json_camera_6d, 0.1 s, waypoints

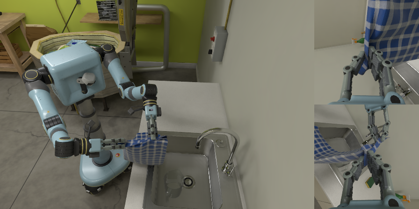R -151 170 919, 88 2 48, 47 -20 -86, 3. L -17 150 936, 10 94 -33, -4 34 94, 5. Camera 2031, -1 -74 -68
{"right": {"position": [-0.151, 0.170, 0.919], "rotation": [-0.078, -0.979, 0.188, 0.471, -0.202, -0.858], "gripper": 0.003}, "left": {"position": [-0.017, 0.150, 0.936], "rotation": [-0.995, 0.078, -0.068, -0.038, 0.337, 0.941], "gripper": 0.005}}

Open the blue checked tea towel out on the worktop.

{"right": {"position": [-0.151, 0.171, 0.915], "rotation": [-0.084, -0.979, 0.188, 0.478, -0.205, -0.854], "gripper": 0.000}, "left": {"position": [-0.015, 0.148, 0.934], "rotation": [-0.995, 0.071, -0.065, -0.038, 0.330, 0.943], "gripper": 0.004}}
